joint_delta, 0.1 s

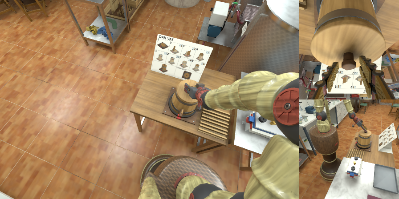R joints -22 4 30 123 -17 -21 10, 537 241 1039, 58 35 -74, -52 85 0, 50. Torso joints 294. Base. Camera 29 227 1764, 37 23 -90, 53 -85 0

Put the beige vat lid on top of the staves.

R500493496505495505505500 B500500500
